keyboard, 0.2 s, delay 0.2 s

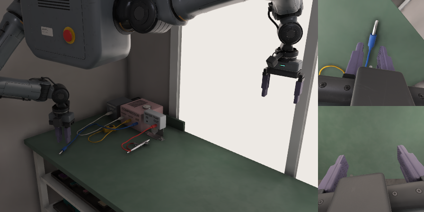R 401 418 1116, 0 100 0, 82 0 -57, 94. L -400 730 1392, 0 100 0, -97 0 23, 28. Base. Camera 784, 0 38 92, 100 -1 0

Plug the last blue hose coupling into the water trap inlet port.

L> a1 f13 w1
